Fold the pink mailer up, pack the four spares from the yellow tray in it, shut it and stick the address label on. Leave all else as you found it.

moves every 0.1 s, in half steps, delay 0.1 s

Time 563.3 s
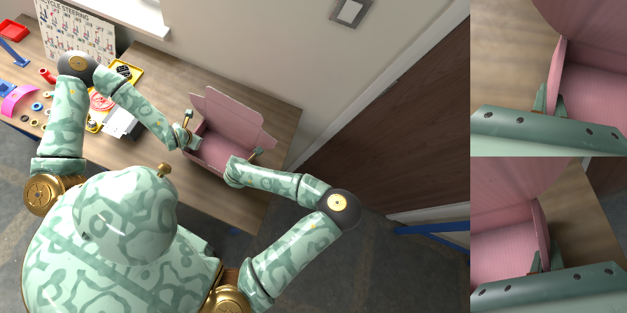C568 R530707324525587544587500450008e568621268 L479708352525586543586500450009e410623354

B504508488
hold
hold
hold
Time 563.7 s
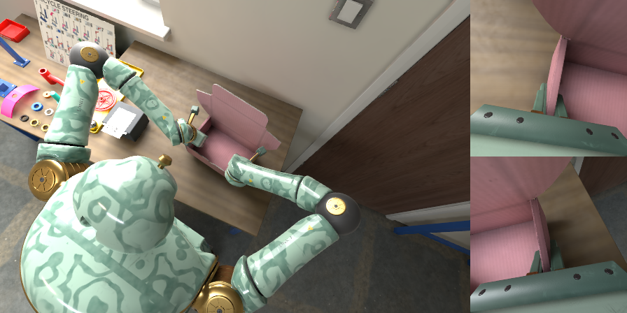C568 R532707324527587542584501446008e567621266 L483708355527586542584500446009e413623360

hold
R498512499500500500500 L498512499500500500500
R498524499 L499524497
R500524500 L500524500
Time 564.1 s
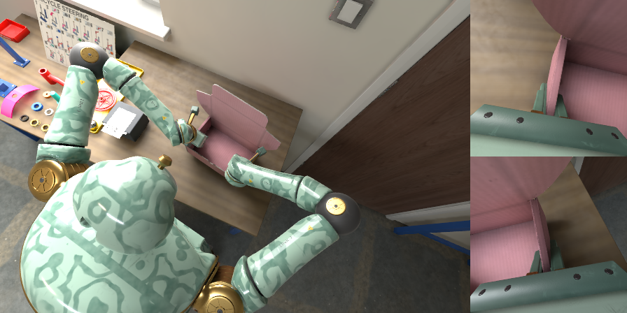C568 R532709324527587542584501446008e567622266 L483709355527586542584500446009e413624360

R500516500 L500516500
R500508500 L500506500
hold
hold
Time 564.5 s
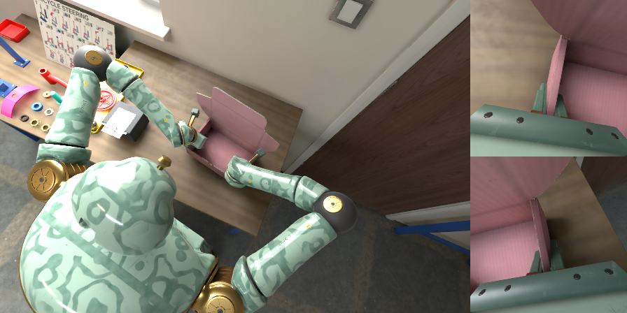C568 R532712324526587541584501446008e567624267 L483712355527587541584500446009e414626361

hold
R506502497504498497516 L502500501504500497515
R512498495502498496524 L501496503504500497523
R512496495 L501494503
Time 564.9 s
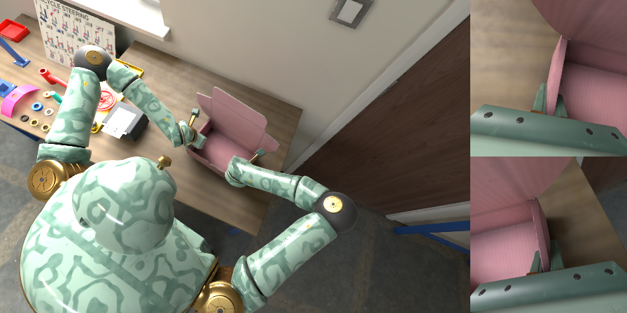C568 R532712324526588541584501446014e568624267 L483712355526587541584500446018e414626361

R507494495 L498492499
R494468485502498501500 L493466484499502502500
R484438475496500503500 L486436472495500504500
R482426474487500507500 L485426473488500509500
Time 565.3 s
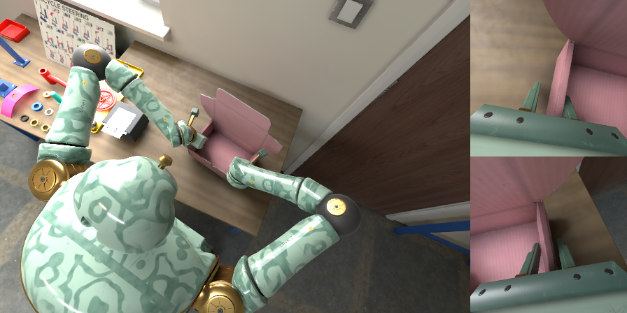C568 R533709322526587541585500447032e568622265 L482709354527587541584500445032e413624360

R487434482477500512500 L487432482479500513500
R492438486472500517500 L491438488474500518500
R491442488475500516500 L493442487474500518500
R493462492485500510500 L494462490483500511500
